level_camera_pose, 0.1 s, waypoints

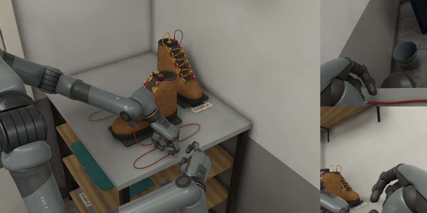R 87 825 885, -29 47 83, 61 -58 54, 3, tips 18 33 107, 25 60 109, 6 44 75, -13 40 67. L 28 932 1020, -1 100 -1, -94 0 35, 6, tips 17 -30 108, 25 -62 109, 6 -44 75, -13 -40 67. Base. Camera 951, 0 58 81, 100 0 0
R522706471471547583561442554003t500500500i500500500m500500500r500500500 L507733505499600499406500535006t500500500i500500500m500500500r500500500 B500500500

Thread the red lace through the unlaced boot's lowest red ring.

R522706471471546584561442554003 L510735506499600499406500535006t500501500
